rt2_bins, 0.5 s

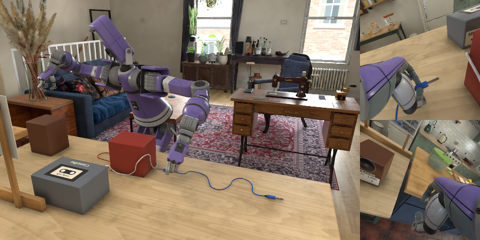R 400 -351 243, 0 0 -100, 100 0 0, 13, tips 17 27 106, 17 67 108, 7 43 74, -10 40 66. L 450 599 46, 13 -24 -96, -91 -42 -1, 0, tips 18 -36 106, 19 -57 108, 6 -44 63, -10 -42 56. Base. Camera 1247 1243 646, -76 -56 -34, -59 81 0

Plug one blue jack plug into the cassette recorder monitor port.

0 128 128 128 128 128 128 218 128 128 128 128 128 128 128 128 128 128 128 128 195 123 189 119 112 206 255 128 128 128 128 128 127 128 128 128 128 127 127 128 128 128
